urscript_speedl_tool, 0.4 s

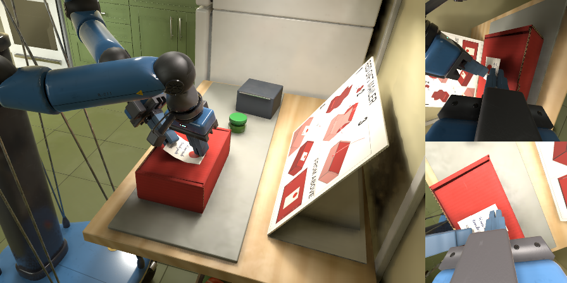R -7 447 642, 22 92 31, 85 -3 -52, 2. L -77 438 658, 61 57 -54, -59 79 17, 6. Base. Camera 547, 2 56 83, 100 -4 0

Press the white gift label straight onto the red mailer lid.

speedl(in_tool([0.000, 0.000, 0.000, 0.00, 0.00, 0.00]), a=5) # right
rq_move(238) # right
speedl(in_tool([0.000, -0.002, -0.032, 0.00, 0.00, 0.00]), a=5) # left
rq_move(222) # left
set_base([0.000, 0.000, 0.000])
